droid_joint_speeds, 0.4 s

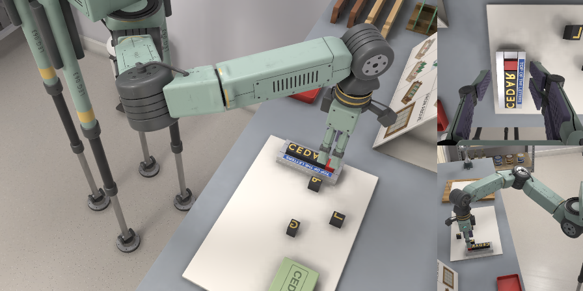R joints 34 111 -81 92 -69 98 41, 726 134 95, 0 0 -100, 34 -94 0, 59. Torso joints 590. Base. Camera 996 -419 786, -48 42 -77, 66 75 0

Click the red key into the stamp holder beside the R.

[0.22, 0.21, 0.32, 0.18, 0.29, 0.18, 0.12, 0.33, 0.000, 0.000, 0.000, 0.000]
